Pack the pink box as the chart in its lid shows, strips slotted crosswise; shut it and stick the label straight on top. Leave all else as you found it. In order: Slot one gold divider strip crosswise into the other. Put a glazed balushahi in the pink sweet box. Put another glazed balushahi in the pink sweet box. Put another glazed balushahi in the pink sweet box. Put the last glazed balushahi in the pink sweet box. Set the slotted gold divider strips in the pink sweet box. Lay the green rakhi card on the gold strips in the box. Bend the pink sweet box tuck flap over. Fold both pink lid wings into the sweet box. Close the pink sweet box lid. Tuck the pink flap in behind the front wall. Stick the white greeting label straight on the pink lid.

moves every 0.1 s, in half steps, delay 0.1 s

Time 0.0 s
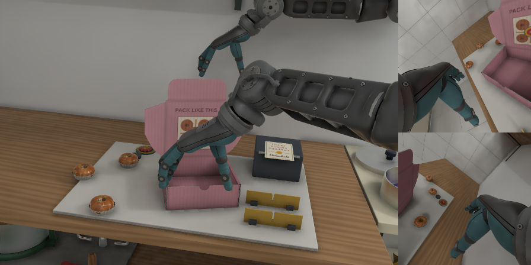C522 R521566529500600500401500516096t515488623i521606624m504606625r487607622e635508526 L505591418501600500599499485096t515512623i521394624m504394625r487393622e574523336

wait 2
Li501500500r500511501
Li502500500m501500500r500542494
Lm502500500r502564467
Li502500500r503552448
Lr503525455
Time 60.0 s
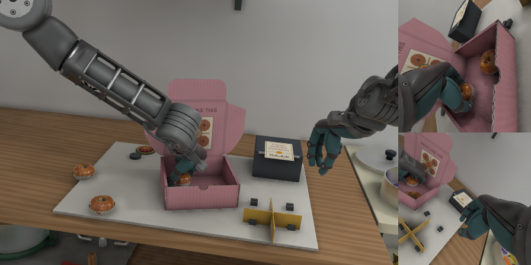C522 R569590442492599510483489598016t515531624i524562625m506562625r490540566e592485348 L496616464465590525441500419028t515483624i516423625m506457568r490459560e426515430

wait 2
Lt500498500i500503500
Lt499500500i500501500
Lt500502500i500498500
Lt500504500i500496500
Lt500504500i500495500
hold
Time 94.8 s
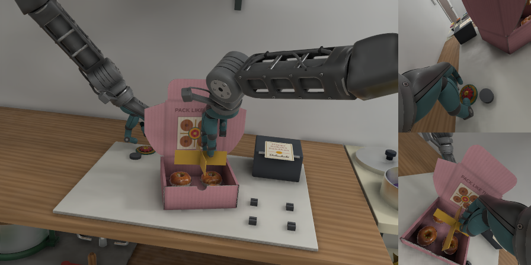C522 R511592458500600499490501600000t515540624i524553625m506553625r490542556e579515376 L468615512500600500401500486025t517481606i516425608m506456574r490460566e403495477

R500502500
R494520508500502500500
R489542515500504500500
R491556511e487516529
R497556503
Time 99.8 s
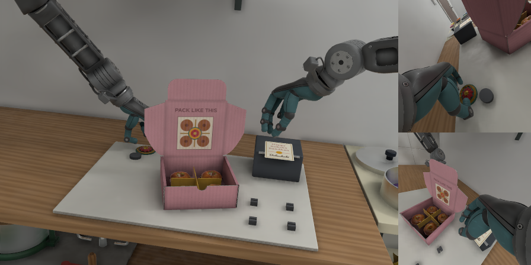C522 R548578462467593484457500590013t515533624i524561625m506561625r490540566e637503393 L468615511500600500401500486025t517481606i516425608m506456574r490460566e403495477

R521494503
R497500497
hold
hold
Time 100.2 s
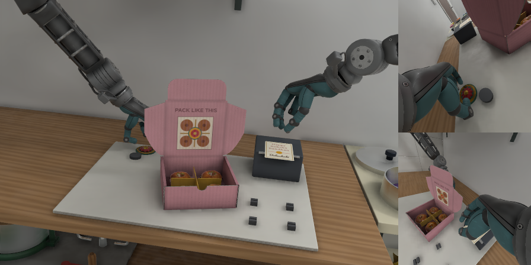C522 R552576462462591481454499589013t515533624i524561625m506561625r490540566e647495400 L468615511500600500401500486025t517481606i516425608m506456574r490460566e403495477

L500504500
L499508502
L501510503
L501512503
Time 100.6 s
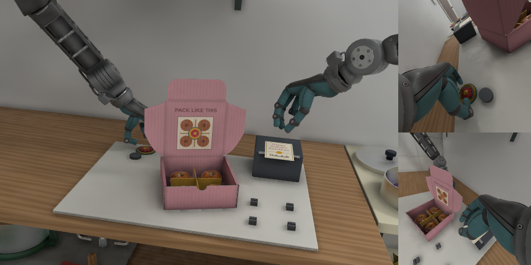C522 R552576462462591481454499589013t515533624i524561625m506561625r490540566e647495400 L468616512500600500401500486025t517481606i516425608m506456574r490460566e404496476

L499510502
L499510502
L499510502
L500512500
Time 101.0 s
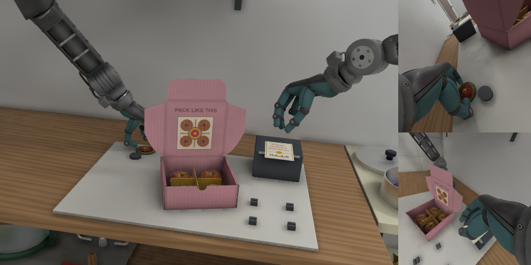C522 R552576462462591481454500589013t515533624i524561625m506561625r490540566e647495400 L468619512500600500401500486025t517481606i516425608m506456574r490460566e405498476

L501512498
L500510500
L500510500
L500510500
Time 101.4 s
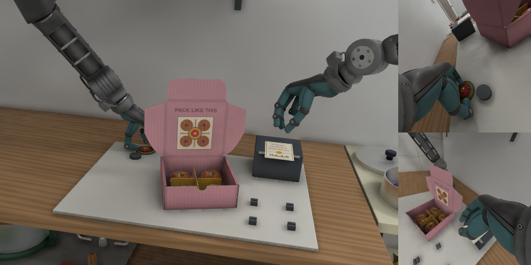C522 R552576462462591481454500589013t515533624i524561625m506561625r490540566e647495400 L468621512500600500401500486025t517481606i516425607m506456574r490460566e407500475

L500500500t501500500
Lt500500501
hold
Lt499500500
Lt500500499
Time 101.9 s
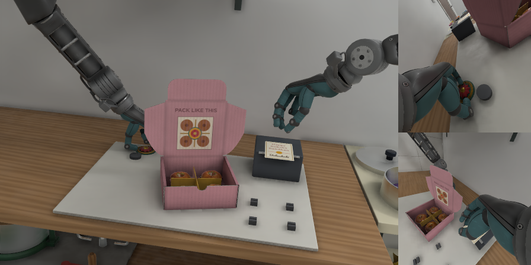C522 R552576462462591481454499589013t515533624i524561625m506561625r490540566e647495400 L468621512500600500401500486025t517481606i516426607m506456574r490460566e407500475

hold
L498500499t500497500i500503501
Li500505501
hold
Lt501498500i501505500
Li501505500
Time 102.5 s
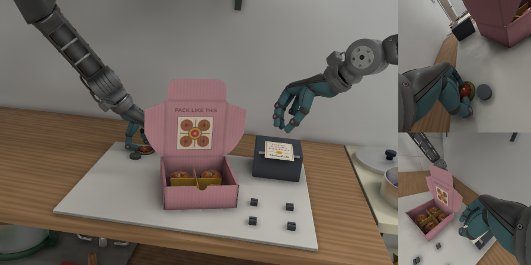C522 R552576462462591481454500589013t515533624i524561625m506561625r490540566e647495400 L468621512500600500401500486020t516478606i517430608m506456574r490460566e407500475

Lt501497500i501505500
Lt500501500i500501500
Lt499498499i500502499m500500499r500500499
Lt499497499i500503498m500500497r500500497
hold
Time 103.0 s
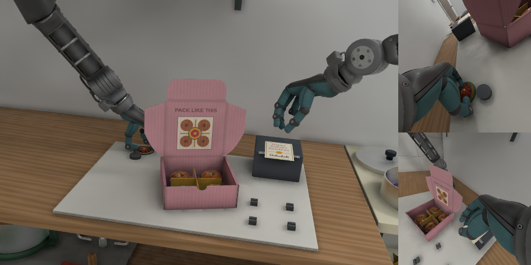C522 R552576462462591481454500589013t515533624i524561625m506561625r490540566e647495400 L468621512500600500401500486018t517478606i517433608m506456574r490460566e407500475

Lt500496499i500504499m500500497r500500497
Li501505499m500500497r500500497
Lm500500497
L502500501m500500497r500500497
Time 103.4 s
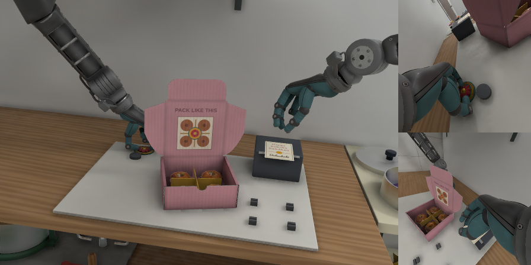C522 R552576462462591481454499589013t515533624i524561625m506561625r490540566e647495400 L468621512500600500401500486017t517476607i517432608m506456570r490460562e407500475

L499480497
L493454490m500500497r500499498
L477446478503486503500
L466454465507468508500
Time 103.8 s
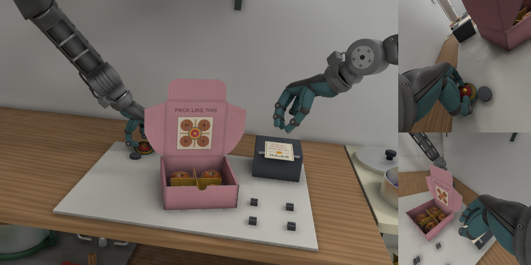C522 R553576462462591481454500589013t515533624i524561625m506561625r490540566e647495400 L467616511500600500401500486016t517476607i517432608m506456567r490460559e404496475

L464464453510458507500m500499499r500499499
L463466457511458505500
L459472455510460507500
L460474438509458509500
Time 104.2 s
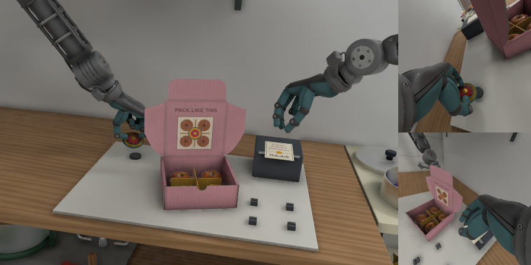C522 R552576462462591481454499589013t515533624i524561625m506561625r490540566e647495400 L460608504495600506408497461016t517475607i517432608m506456565r490458558e396482478

L465474422509456509500
L480478405505462504500
L495484395502472501500
L509488388499478497500
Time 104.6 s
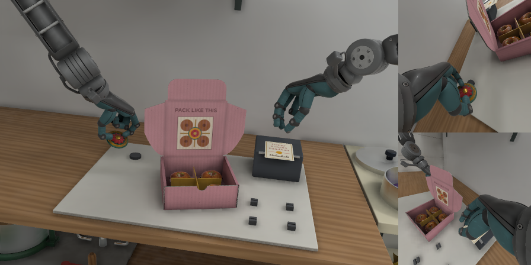C522 R552576462462591481454500589013t515533624i524561625m506561625r490540566e647495400 L452603489487599508423496436016t517475607i517432608m506455565r490458558e392477474

L517490387499478497500
L524492390499478497500
L537494396499478497500
L562496423497480497500
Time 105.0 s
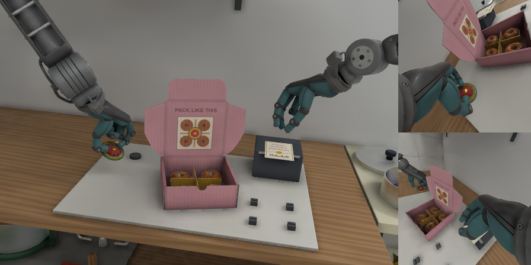C522 R552576462462591481454500589013t515533624i524561625m506561625r490540566e647495400 L455600465488599506434496425016t517475607i517432608m506455565r490458558e392481468

L589500455496484494500
L608504490497486492500
L612504505498488490500
L613504512498488490500
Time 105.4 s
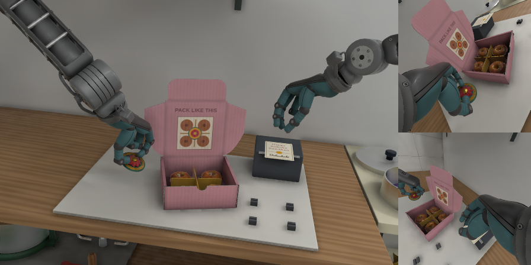C522 R552576462462591481454500589013t515533624i524561625m506561625r490540566e647495400 L471600454491600503444497417016t517475607i517432608m506455565r490458558e398493461

L613506512497488492500
L611506511497488492500e562564489
L602504512499490493500e561558492
L570502510500492496500
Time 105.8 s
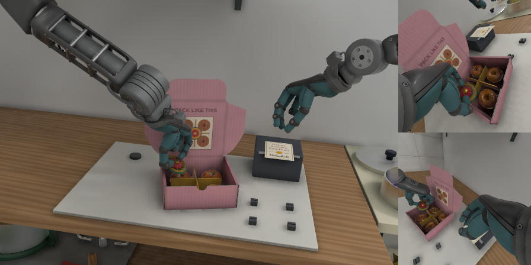C522 R552576462462591481454500589013t515533624i524561625m506561625r490540566e647495400 L495601456497600500452499412016t517475607i517432608m506455565r490458558e409506457

L536502503499496497500
hold
hold
hold
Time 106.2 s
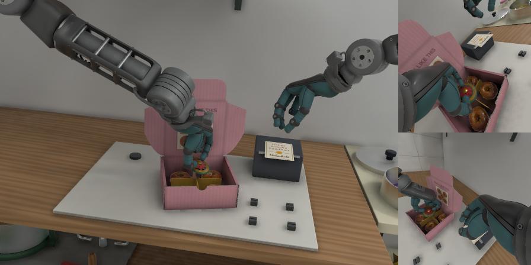C522 R552576462462591481454500589013t515533624i524561625m506561625r490540566e647495400 L505602457500600500455500411016t517475607i517432608m506455565r490458558e415512456

hold
L500512504
L502526510
L503534512501500498500
L504532511
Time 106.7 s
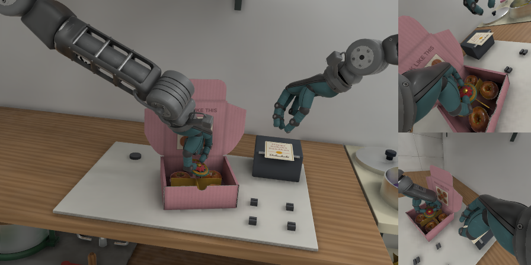C522 R552576462462591481454500589013t515533624i524561625m506561625r490540566e647495400 L505604458500600500455500411016t517475607i517432608m506455565r490458558e416512456

L499520506
hold
hold
L500500500
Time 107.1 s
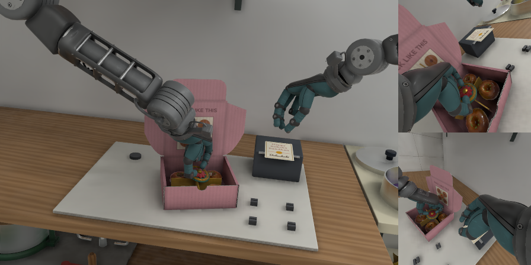C522 R552576462462591481454500589013t515533624i524561625m506561625r490540566e647495400 L505609460501600500455500411016t517475607i517432608m506455565r490458558e418514457

hold
L500502500
L500504500
L501508498
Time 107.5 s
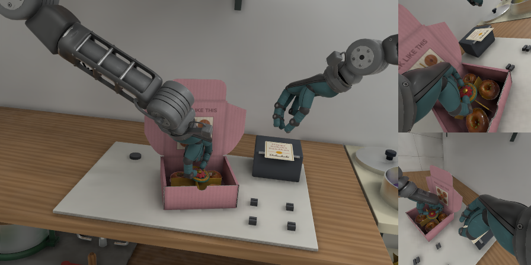C522 R552576462462591481454500589013t515533624i524561625m506561625r490540566e647495400 L505609460500600500455500411016t517475607i517432608m506455565r490458558e418514457

L501510498499502502500
L501510498
L500510500
L500510500
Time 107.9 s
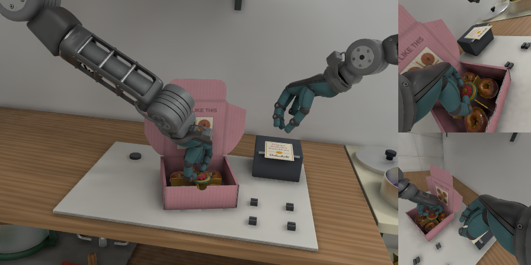C522 R552576462462591481454500589013t515533624i524561625m506561625r490540566e647495400 L505611459500600500454500411016t517475607i517432608m506455565r490458558e418514456

L500500500
hold
hold
hold
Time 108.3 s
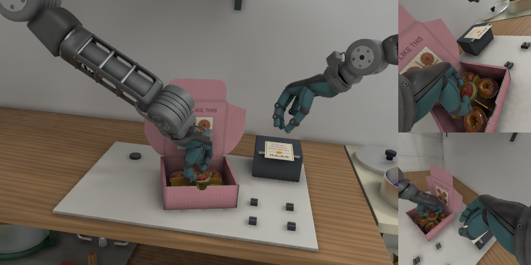C522 R552576462462591481454500589013t515533624i524561625m506561625r490540566e647495400 L505611459500600500454500411016t517475607i517433608m506455565r490458558e419514456

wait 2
Rt500495500i500504500m500504500 Lt500498499i500504498
Rt500492500i500508500m500507500 Lt500499499i500502499
Lt500501500i500499500
Lt500503500i500497500
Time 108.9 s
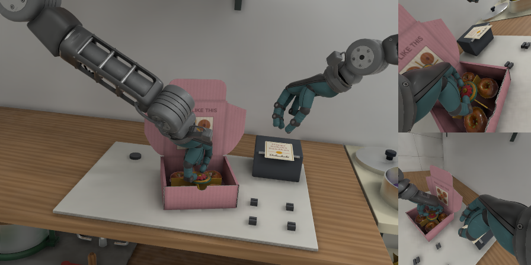C522 R552576462462591481454500589020t515529624i524564625m506565625r490540566e647495400 L505611459500600500454500411016t517475607i517433608m506455565r490458558e419514456

Lt500505500i500495500
Lt499506500i499492500m500501504r500501503
Lt499504500i499494500m500500506r500501505
Lm500501507r500501506
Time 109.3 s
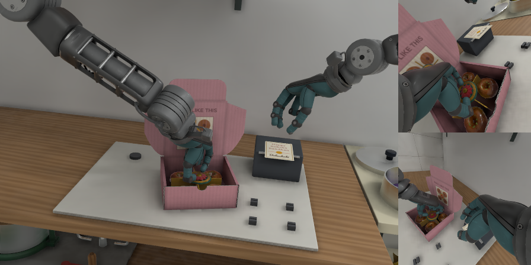C522 R552576462462591481454500589028t515525624i524569625m506568625r490540566e647495400 L505611459500600500454500411023t517480607i517427608m506456565r490458558e419514456

Lm500500505r500501505
Lm500501504
L500498500i500501500m500500502r500500502
L498478499r500500501
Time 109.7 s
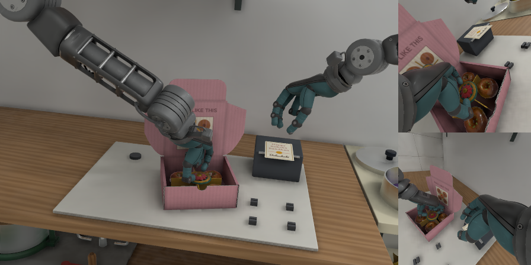C522 R552576462462591481454500589028t515525624i524569625m506568625r490540566e647495400 L505611459500600500454500411027t516482607i516424608m506456573r490460565e419514456

L496452498
L479440493500504500500
R499498502 L457446487502508501500
R482474511497510507500 L429460477502512501500
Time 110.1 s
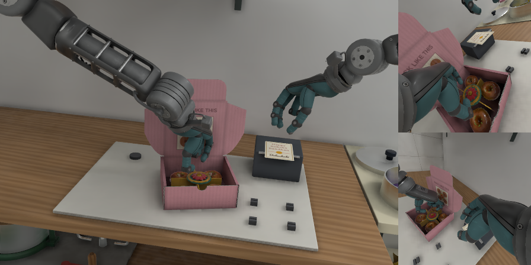C522 R553576462462591481454499589028t515525624i524569625m506568625r490540566e647495400 L504603459500600500453500412026t516482607i516425608m506456574r490460566e414511457

R461444522494520519500 L410474472500516500500
R447426529493528525500 L395482470500520500500
R445422534492530527500 L392486473500520500500
R440428536491528524500 L393492484501520498500
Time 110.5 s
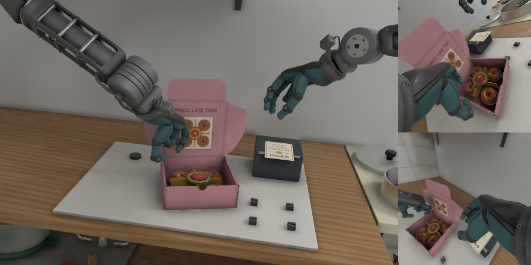C522 R546567466451585483465498593028t515525624i524569625m506568625r490540566e645497397 L487597454499600500444500417026t516482607i516425608m506456574r490460566e401498460

R433438540493524521500 L392498497500520500500
R428448542496520518500 L390504509500518500500
R429458540497518516500 L391508518500518500500
R448472531497512512500 L392510521500518500500
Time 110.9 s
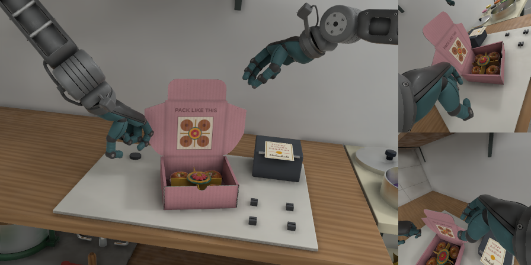C522 R532553474436576489482499598028t515525624i524569625m506568625r490540566e633507393 L464596453500600501433500426026t516482607i516425608m506456574r490460566e392482465

R473486516498506505500 L395510523500518500500
R493496506 L428508513500512500500
L469504506
R500500500
